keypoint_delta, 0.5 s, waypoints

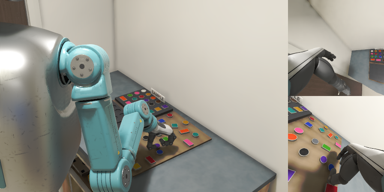R 84 796 961, 0 100 0, 94 0 35, 21, tips 17 22 106, 17 72 107, 6 44 74. L -315 232 1178, 0 100 0, -10 0 -99, 96, tips 15 12 123, 21 -106 124, 4 -106 125. Base. Camera 830, 1 51 86, 100 -3 0

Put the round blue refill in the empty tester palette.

R500534498495500499504500501t500500500m500500500 L500500500
